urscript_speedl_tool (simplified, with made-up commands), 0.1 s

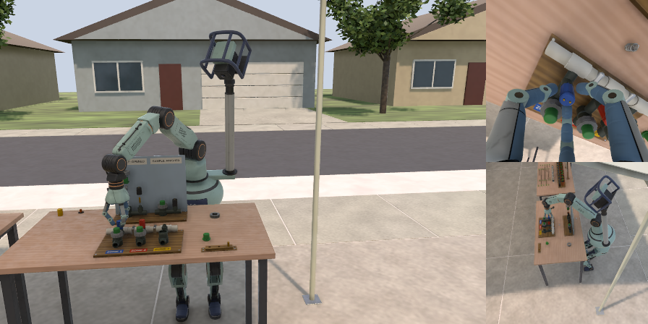R -521 600 1470, 0 100 0, 99 0 14, 35, tips 0 -25 146, 22 12 147, -22 13 147. Base. Camera 685, 0 23 97, 100 1 0

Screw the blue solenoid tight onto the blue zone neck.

speedl(in_tool([0.000, 0.000, 0.000, 0.00, 0.00, -1.29]), a=5)
rq_move(192)
set_thumb([0.000, 0.000, 0.000])
set_index([0.000, 0.000, 0.000])
set_middle([0.000, 0.000, 0.000])
set_base([0.000, 0.000, 0.00])
